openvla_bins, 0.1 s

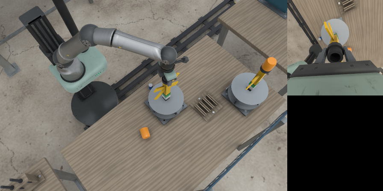R 119 -84 1230, 7 39 92, 37 85 -39, 53. Base. Camera 2178, -7 -39 -92

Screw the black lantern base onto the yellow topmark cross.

128 128 128 128 128 129 148 128 128 128
